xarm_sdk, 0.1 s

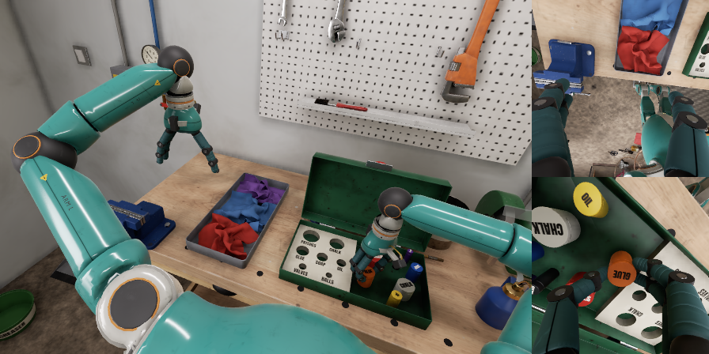R 434 -145 56, 0 0 -100, -59 81 0, 29, tips 0 -23 146, 12 23 147, -12 23 147. L 416 357 297, 0 0 -100, 0 -100 0, 126, tips 0 75 145, 12 -74 147, -12 -74 147. Base. Camera -119 7 665, 81 22 -55, 29 -96 5
right.set_servo_cartesian([433.5, -145.3, 55.9, 179.9, -0.1, -144.0])
right.set_gripper_position(199)
right.move_thumb(0.0, -23.3, 145.6)
right.move_index(11.5, 23.3, 146.5)
right.move_middle(-11.5, 23.2, 146.5)
left.set_servo_cartesian([416.1, 357.1, 297.0, 179.8, -0.1, 0.1])
left.set_gripper_position(850)
left.move_thumb(0.0, 75.1, 145.4)
left.move_index(11.5, -74.1, 146.5)
left.move_middle(-11.5, -74.1, 146.5)
base.move(0.0, 0.0, 0.0)

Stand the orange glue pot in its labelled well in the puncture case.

right.set_servo_cartesian([435.2, -140.1, 75.4, 179.9, -0.1, -143.0])
right.set_gripper_position(98)
right.move_thumb(0.0, -14.5, 143.0)
right.move_index(11.5, 15.5, 144.6)
right.move_middle(-11.5, 16.8, 144.7)
left.set_servo_cartesian([416.1, 357.2, 297.0, 179.8, -0.1, 0.1])
base.move(-0.1, -0.2, 0.0)
